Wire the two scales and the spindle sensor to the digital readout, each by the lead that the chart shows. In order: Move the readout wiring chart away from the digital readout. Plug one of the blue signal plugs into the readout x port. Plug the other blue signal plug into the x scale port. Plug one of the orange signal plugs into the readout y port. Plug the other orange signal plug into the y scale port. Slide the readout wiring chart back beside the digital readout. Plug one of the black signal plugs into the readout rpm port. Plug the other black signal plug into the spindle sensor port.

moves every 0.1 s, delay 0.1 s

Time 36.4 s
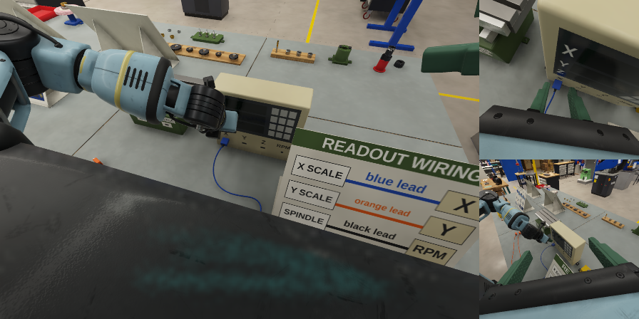C554 R557522307445544571574485566110e636554249 L489605358502582557600502494035e416534327 E518554

L507467464498473500500
L507475462498472500500
L508481460498472500500e539488504
L509487458498473499500e541482501
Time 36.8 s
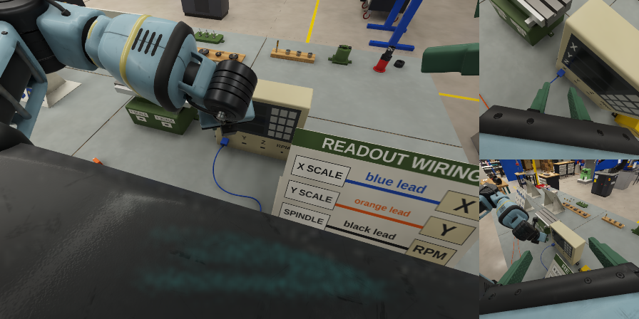C554 R557522307445544571574485566110e636554249 L492592343481583552594501533035e430528330 E517554

L510490457498473499492e542475497
L510495456498472499500e542474494
L511498456498472499500e541473490
L511503455498472499500e539481490
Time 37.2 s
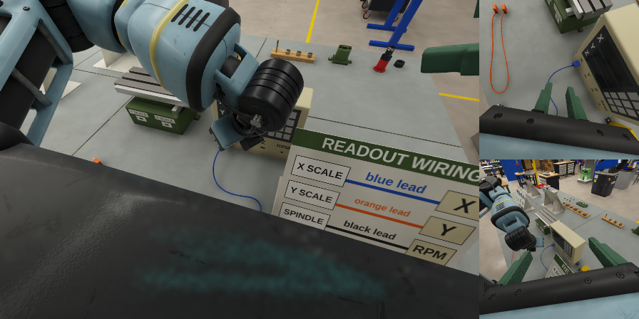C554 R557522307446544571574484566110e636554249 L496588325464585539574500568027e448517327 E517554

L511507454499472498500e534495494
L511513454499473498500e530507497
L511518456499473498500e528513498
L510526459499475498500e527518498
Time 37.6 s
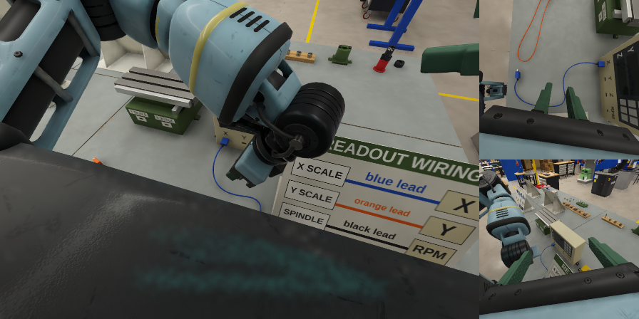C554 R557522307446544571574485566110e636554249 L500593305454586521540499591027e462518325 E517554

L509534464499478499500
L506533475499487499500
L503528487
L501519495
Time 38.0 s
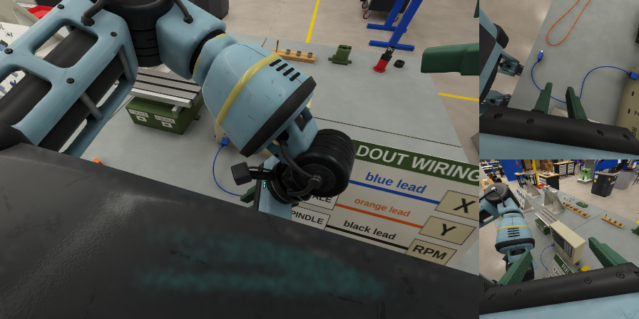C554 R557522307446544571574485566110e636554249 L503606292452587508516500599027e470527325 E517554

L501510499500500500500
L500504501
hold
L500500500
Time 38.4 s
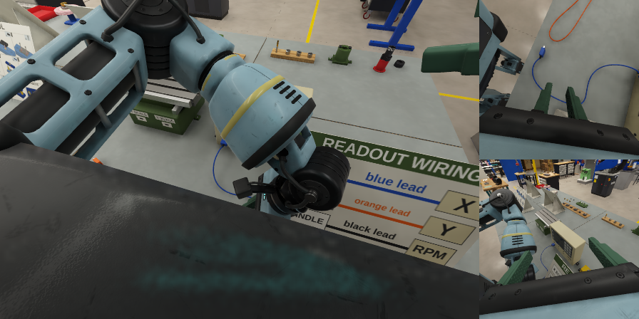C554 R557522307445544571574484566110e636554249 L504610291452587508516500599027e471529325 E517554

hold
hold
B495505500
B486513500
B477521500
